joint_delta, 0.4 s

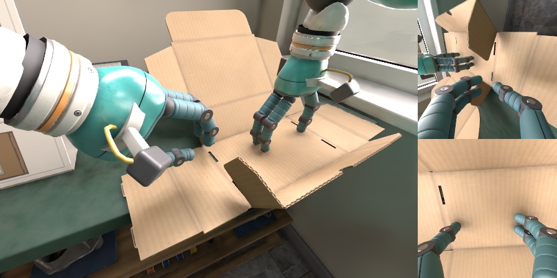R joints 41 70 -40 118 70 -86 -41, 380 -304 819, 2 1 -100, -3 100 1, 93, tips 0 -56 145, 12 54 147, -12 55 146. L joints 59 33 -62 118 47 -56 5, 369 -109 872, 20 -69 -70, -2 71 -71, 17, tips 0 18 146, 12 -17 146, -12 -17 147. Torso joints 471. Base. Head -27 38. Camera 183 -38 1035, 70 -36 -61, -45 -89 0

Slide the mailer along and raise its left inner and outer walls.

R493491489492479511499497t500502501i500500501m500500500 L444569517613439482543512t500506500i500494500m500493500 T499 B500500500
